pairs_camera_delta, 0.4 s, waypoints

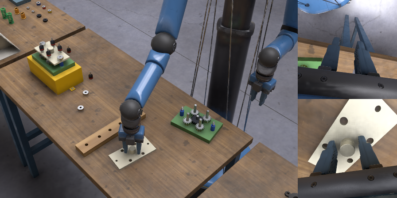R -66 202 1529, 0 73 68, 99 8 -9, 42. L 456 3 1604, 0 73 68, 72 47 -51, 30. Base. Camera 1215, 0 -73 -68

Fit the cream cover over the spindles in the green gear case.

R: position x=+0 y=+0 z=+0 grip=-41 | L: position x=+0 y=+0 z=+0 | base forward=+0 left=+0 turn_left=+0.0
